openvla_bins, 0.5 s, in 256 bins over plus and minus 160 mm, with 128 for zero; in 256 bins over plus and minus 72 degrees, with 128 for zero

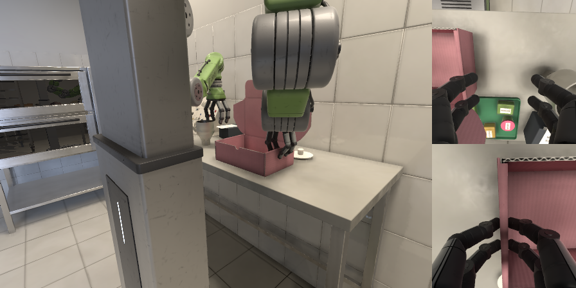R 235 35 803, 6 96 29, -64 -18 75, 4, tips 18 -10 146, 18 11 146, -18 11 146, -18 -10 146. L 4 -115 1046, 4 97 26, -64 -17 75, 76, tips 18 46 147, 18 -45 147, -18 -45 147, -18 45 147. Base. Camera 315, -4 -97 -26

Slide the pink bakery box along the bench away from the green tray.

180 142 67 128 128 128 0 128 128 128 128 128 128 128 128 128 128 128 128 128 128 128 128 128 128 154 128 128 128 128 128 128 128 128 128 128 128 128 128 128 128
